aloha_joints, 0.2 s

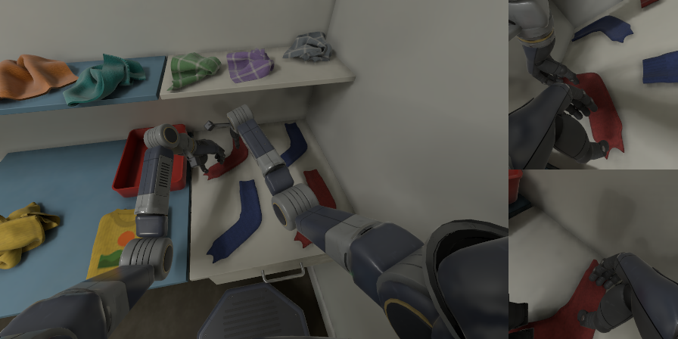R joints -16 54 -3 44 -11 -61 20, 711 -45 797, 4 0 -100, 100 0 4, 50, tips 15 14 124, 21 79 125, 4 79 126, -12 80 122, -28 82 109. L joints -1 40 -7 70 32 -83 -45, 588 57 800, 1 -1 -100, -55 83 -2, 50, tips 15 -14 124, 21 -79 125, 4 -79 125, -12 -80 122, -28 -82 109. Torso joints 511. Base. Head -10 52. Camera 113 -17 1365, 60 -10 -79, -17 -98 0
[-0.025, 0.694, -0.125, 1.228, 0.563, -1.441, -0.782, 0.52, 0.015, -0.014, 0.124, 0.021, -0.079, 0.125, 0.004, -0.079, 0.125, -0.012, -0.080, 0.122, -0.028, -0.082, 0.109, -0.274, 0.944, -0.058, 0.774, -0.187, -1.058, 0.357, 0.52, 0.015, 0.014, 0.124, 0.021, 0.079, 0.125, 0.004, 0.079, 0.126, -0.012, 0.080, 0.122, -0.028, 0.082, 0.109, 0.511, 0.000, 0.000, 0.000, -0.174, 0.906]

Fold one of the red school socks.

[-0.026, 0.715, -0.129, 1.185, 0.585, -1.442, -0.827, 0.52, 0.015, -0.014, 0.124, 0.021, -0.079, 0.125, 0.004, -0.079, 0.125, -0.012, -0.080, 0.122, -0.028, -0.082, 0.109, -0.281, 0.992, -0.060, 0.687, -0.194, -1.014, 0.376, 0.52, 0.015, 0.014, 0.124, 0.021, 0.079, 0.126, 0.004, 0.079, 0.125, -0.012, 0.081, 0.122, -0.028, 0.082, 0.109, 0.511, 0.000, 0.000, 0.000, -0.174, 0.906]
